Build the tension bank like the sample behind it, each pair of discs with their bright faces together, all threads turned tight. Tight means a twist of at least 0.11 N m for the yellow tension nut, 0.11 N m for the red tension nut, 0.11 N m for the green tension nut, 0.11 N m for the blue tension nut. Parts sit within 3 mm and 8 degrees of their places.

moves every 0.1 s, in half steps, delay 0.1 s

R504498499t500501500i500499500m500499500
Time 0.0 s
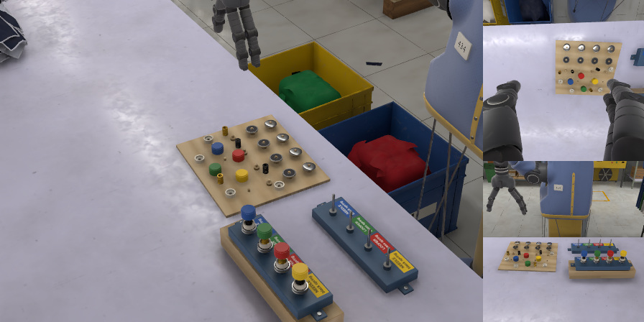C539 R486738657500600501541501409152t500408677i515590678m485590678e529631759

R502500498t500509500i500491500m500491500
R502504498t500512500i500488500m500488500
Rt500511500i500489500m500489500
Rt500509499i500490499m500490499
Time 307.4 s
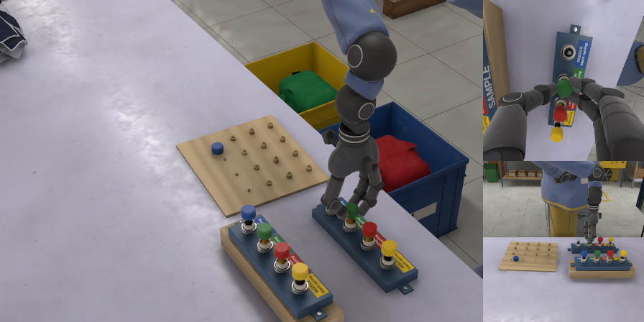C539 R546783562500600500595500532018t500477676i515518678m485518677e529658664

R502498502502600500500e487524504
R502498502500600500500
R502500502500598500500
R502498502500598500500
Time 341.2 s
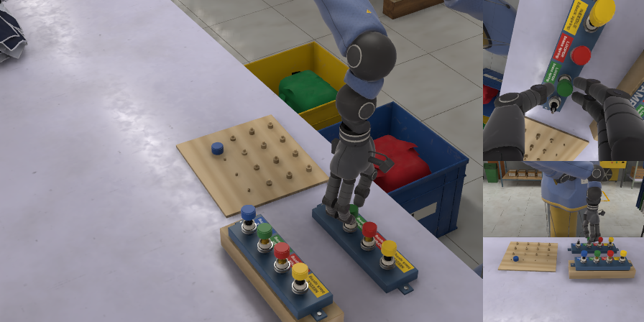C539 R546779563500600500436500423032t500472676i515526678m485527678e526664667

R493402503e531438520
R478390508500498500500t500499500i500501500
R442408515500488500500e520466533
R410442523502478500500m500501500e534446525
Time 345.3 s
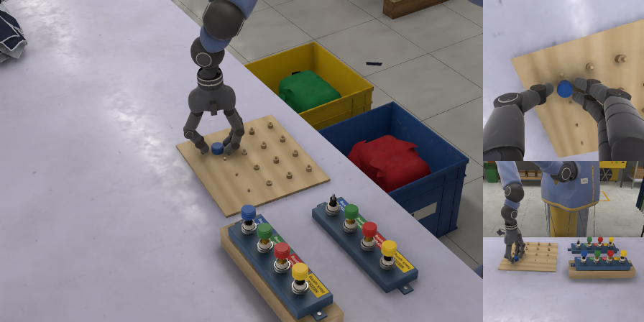C539 R472798642500600500599500512034t500471676i515527678m485528678e541650707

hold
Rt500504500i500496500
Rt500504500i500496500m500494500
Rt500504500i500496500m500494500
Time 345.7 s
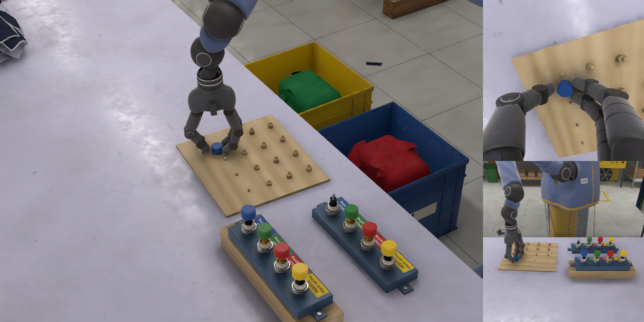C539 R472798641500600500599500512026t500475676i515523678m485522678e541650707

Rt500504500i500496500m500494500
Rt500499500i500496500m500499499
Rt500501500i500499500m500498499
Rt500505498i500497499m500495498
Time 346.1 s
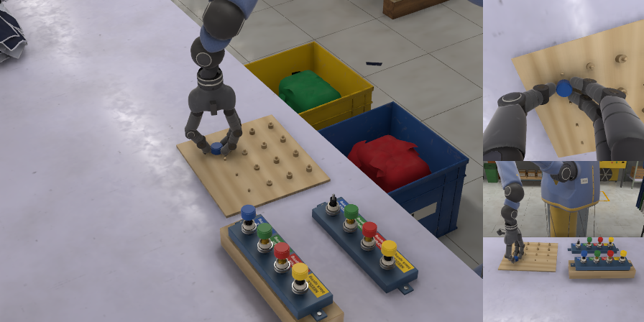C539 R472798641500600500599500512022t500475676i515520678m485520678e541650707

Rt500510497i500495498m500492498
Rt500513496i500492497m500490497
Rt500512496
hold
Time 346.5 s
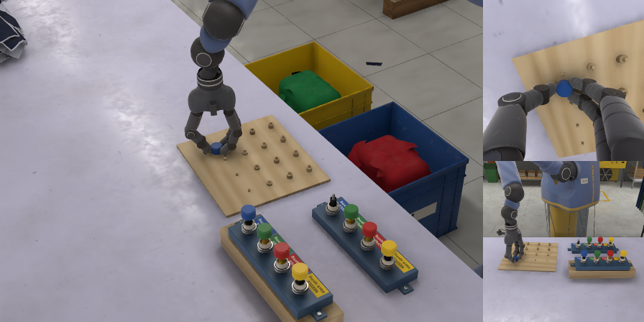C539 R472798641500600500599500512019t500477676i515520678m485518678e541650707

hold
R504492501
R504484501
R502466500500496500500
R502444500500492500500e514472489
R502412498500480500500e530450483
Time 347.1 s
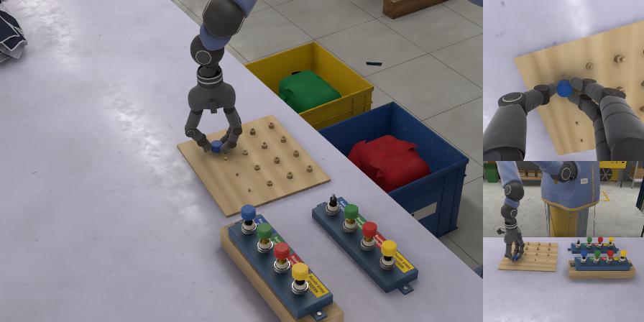C539 R472792641500600500599500514019t500477676i515520678m485518678e543646706

R503386495500466500500e541434478
R505368487498454500500e549426469
R505370474498448500500
R510396441500436500500e528450442
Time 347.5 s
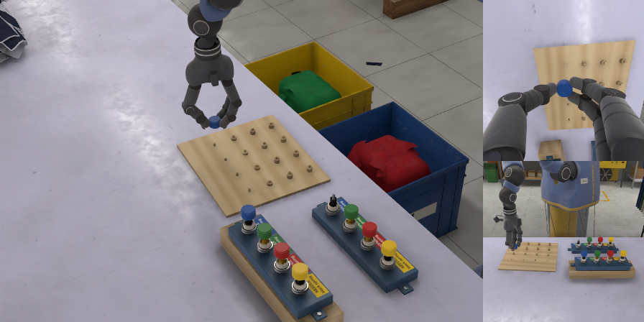C539 R472767638500600500590500543019t500477676i515520678m485518678e555629701

R514430407500424500500e499482441
R523466382500414500500e477508442
R533486374498408500500e466522446
R551496378498402500500e467522449
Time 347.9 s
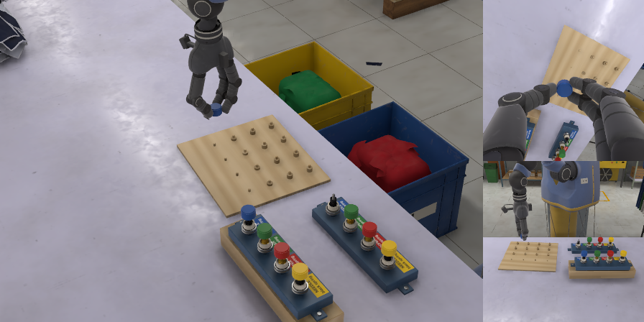C539 R476758619500600500557500582019t500477676i515520678m485518678e554627689

R566494383498398500500e475514450
R583494390498396502500e477516463
R595494401498394502500e479520473
R608496417498394500500e480522488
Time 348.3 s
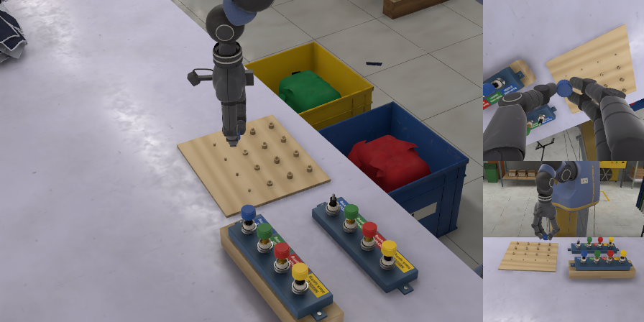C539 R493758592499600501476499597019t500477676i515520678m485518678e551629681

R618496431496396497500e488512489
R625496447496400497500e490510498
R632496459498402500500e503496495
R634506471498408500500e494510501
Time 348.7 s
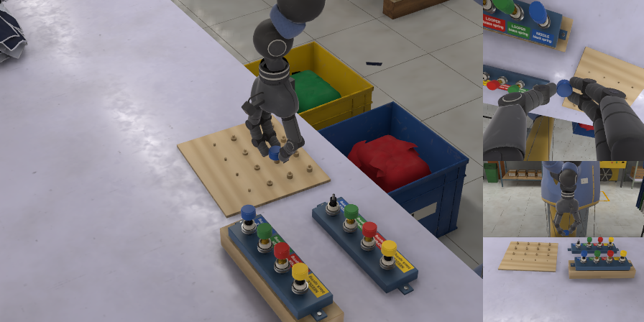C539 R518758579499600500417499555019t500477676i515520678m485518678e551629679

R628518482498416498500e485516501
R589546491498430498500e477524491
R552568496498448498500
R522568500500470498500
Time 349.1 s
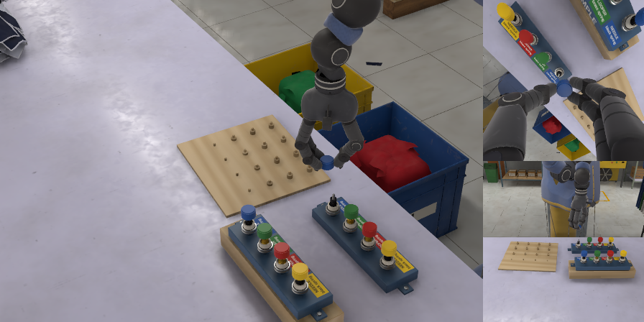C539 R537765577499600500401499510019t500477676i515520678m485518678e548631676

R510550502
R504530503
R504518503
R504512503
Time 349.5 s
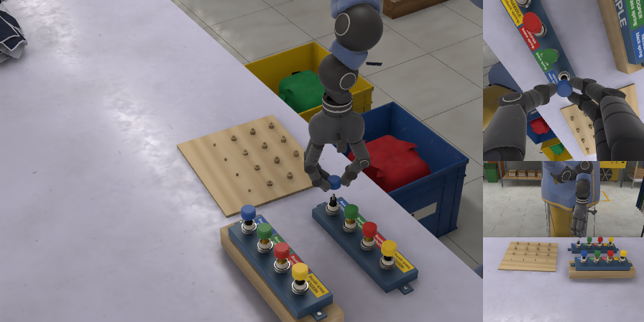C539 R538775577500600501400500502019t500477676i515520678m485518678e545634674

R504510501
R502508500
R502504500
R502502502
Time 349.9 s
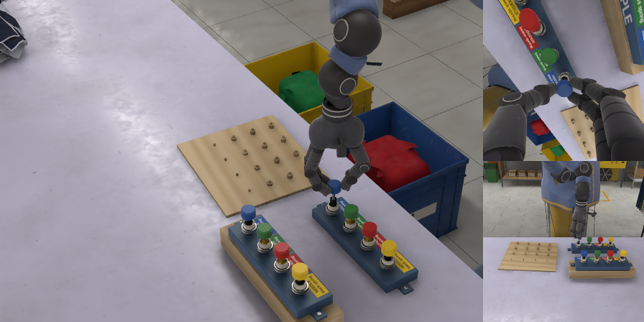C539 R538778576500600500400500502019t500477676i515520678m485518678e544635673

R504500503
hold
R502498500
hold
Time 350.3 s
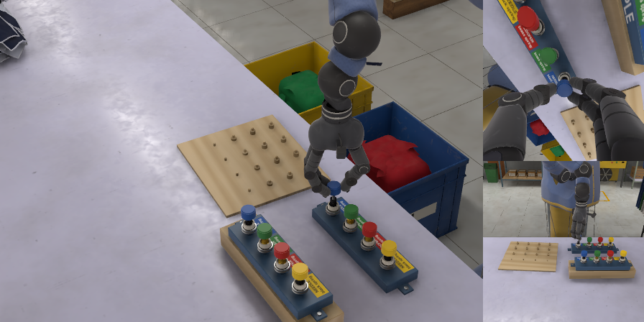C539 R539779577500600500400500502019t500477676i515520678m485518678e544636673

hold
R504496501
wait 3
R504500501
R504504503
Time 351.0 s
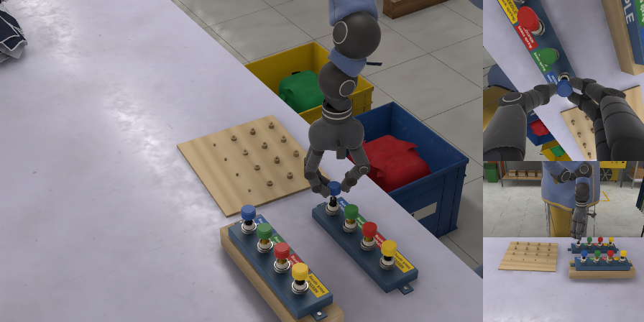C539 R539779577500600500400500502019t500477676i515520678m485518678e544636673

R504508503
R504510501500498500500i500491497
R502510500500492500500
R502510502500486500500
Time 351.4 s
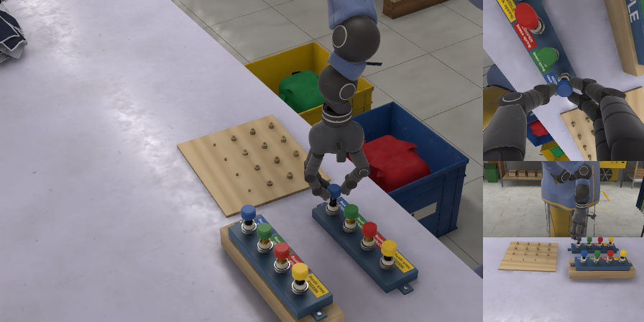C539 R539782577500600500400500500019t500477676i515520678m485518678e543637672

R504506503498484500500
R504502503498484500500
R504502503500488500500
hold
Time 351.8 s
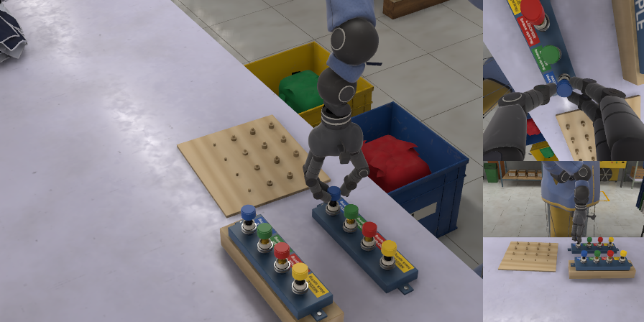C539 R538782577500600500401500489019t500477676i515520677m485518678e543637671

hold
R504500501500534500500
R504500501500568500500
R504500501500588498500
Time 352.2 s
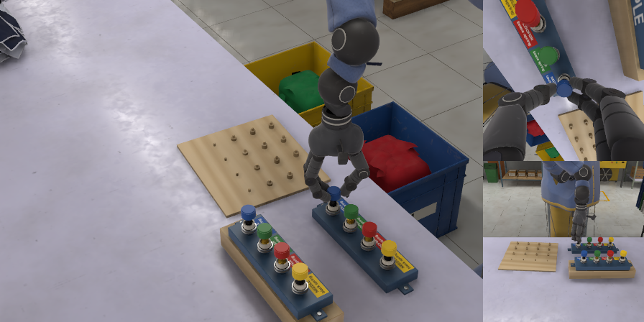C539 R538782577500600500401500512019t500477676i515519677m485518678e542638672

R504500501500596498500
R504500499502600500500
R504500499502600500500
R504500499500602500500
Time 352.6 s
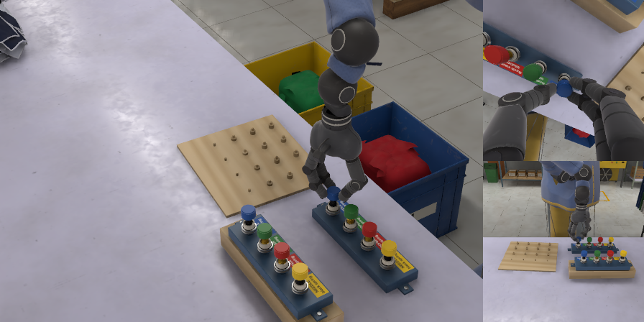C539 R539783576500600500438500578019t500477676i515519677m485518678e539642674

R502500500500602500500
R502500500500600498500
R502500498500600498500
R502500500502600500500e478534508
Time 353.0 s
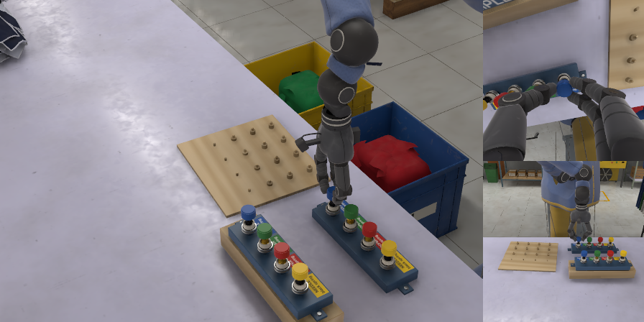C539 R538783576500600500496500600019t500477676i515519677m485518678e536647676

R502500500502602500500
R502500500500602500500
R502500500500600500500
R502500500500600500500
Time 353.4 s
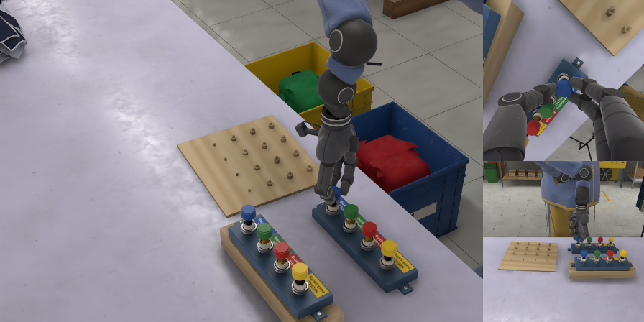C539 R538783576500600500563500578019t500477676i515519677m485518678e533653678

R502500500502602500500
R502500502502600498500
R502500502500600498500
R502500502500600500500
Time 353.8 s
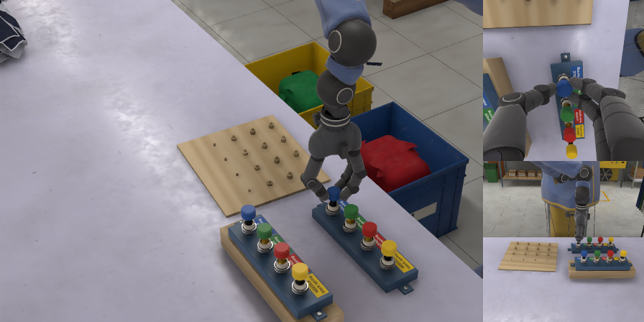C539 R538783576500600500599500517019t500477676i515519677m485518678e531656679

R502500502502602500500
R504500503502602500500
R504500503500600500500e486530509
R504500503500600500500
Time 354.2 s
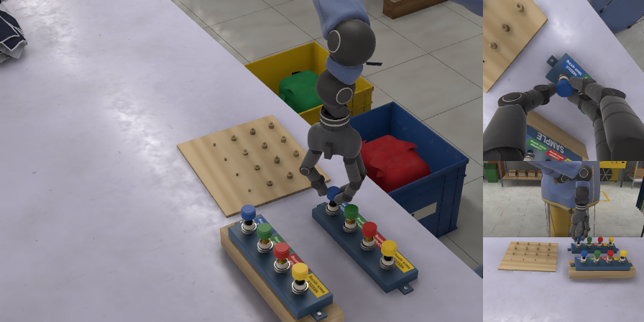C539 R538783576500600500585500447019t500477676i515519677m485518678e529660680

R504500503500600498500
R504500503502600500500
R504500503502602500500
R505500503500602500500e488528508
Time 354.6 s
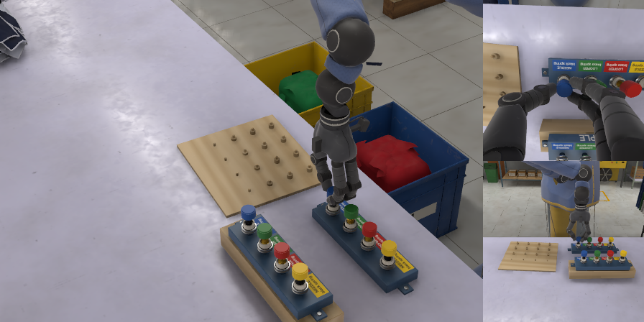C539 R538783577500600500529500404019t500477676i515519677m485518678e527663680

R504500503500602500500
R504500503500600498500
R506500501500600498500
R506500501502590500500t500506498i500495498m500495498
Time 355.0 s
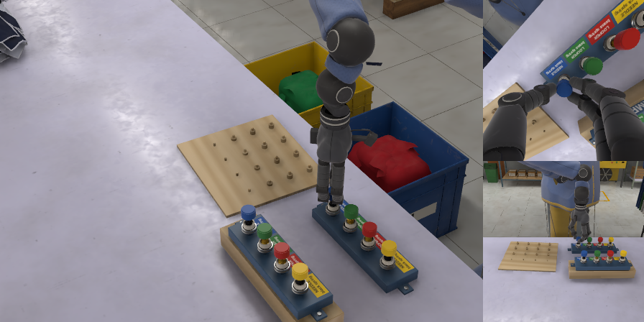C539 R538783577500600500459500409019t500477676i515519677m485518678e526666682

R506500501502568500500t500501500i500499500m500499500e505486495
R504500501500544500500t500499500i500501500m500501500
Rt500497500i500503500m500503500
R504500503500506500500t500496500i500504500m500504500
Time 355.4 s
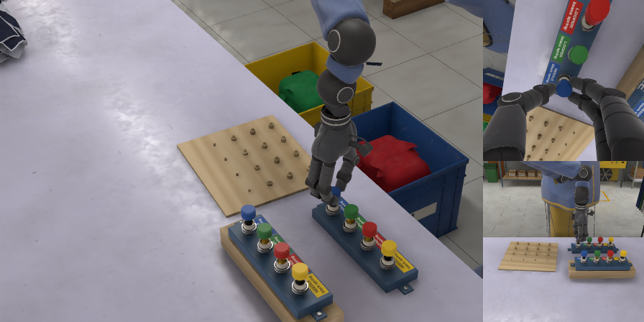C539 R538783577500600500430500428023t500475676i515521678m485520678e527664681

hold
Rt500499500
R504494501500484500500i500502500m500504500
R504490501500454500500
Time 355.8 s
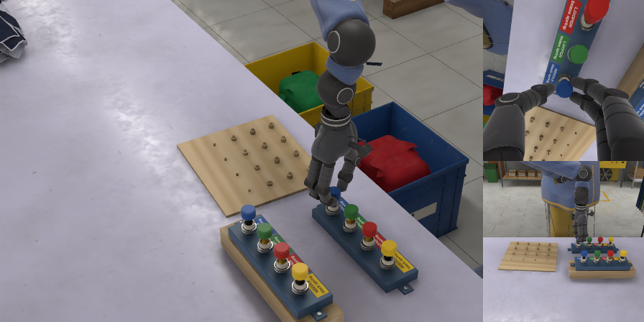C539 R538783577500600500433500426028t500473676i515524678m485523678e527664681

R504490501498426500500i500502500
R502494502498410500500
R502496502498402502500
R500496500500400502500
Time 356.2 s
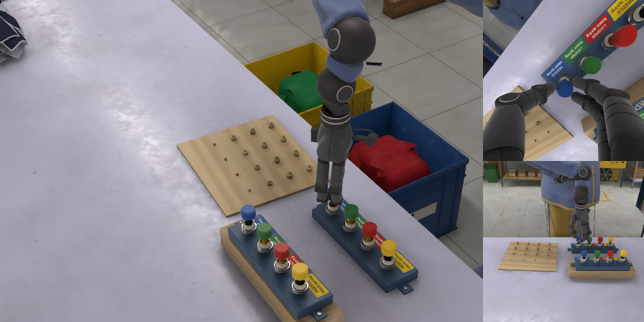C539 R538782577500600500488500401031t500473676i515526678m485526678e528661681

R500496500500402502500
R500496500500402500500
R502498500500402500500
R502498500498400500500
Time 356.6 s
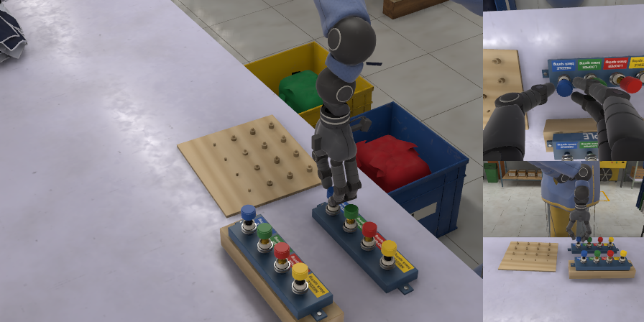C539 R538782577500600500556500417031t500473676i515526678m485526678e531657679

R502496498498400500500
R502496500498402502500
R502496498498402502500
R502496498500402502500
